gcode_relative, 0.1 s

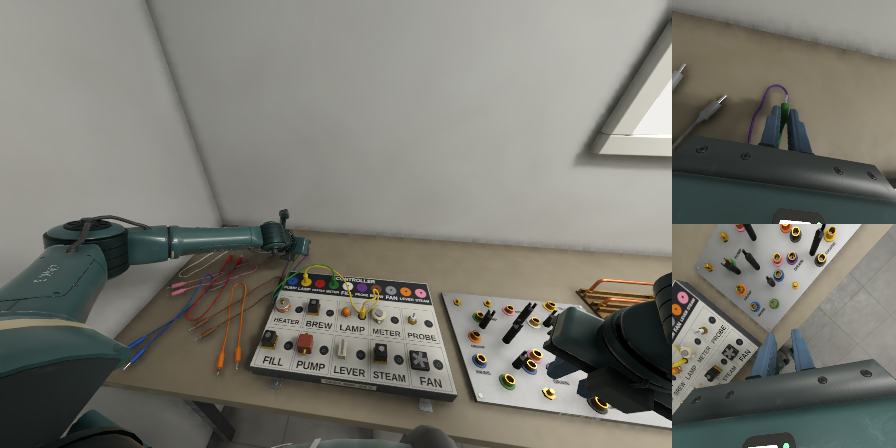R 350 -229 187, 24 -10 -97, -40 -92 -1, 22. L 606 333 43, 66 3 -75, 10 -99 5, 11. Base. Head 20 34. Camera 112 30 536, 78 28 -56, 34 -94 0

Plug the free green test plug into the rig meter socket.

T2 G91 G1 X0.0 Y-0.3 Z1.8 A0.0 B0.0 C0.0 S0.0
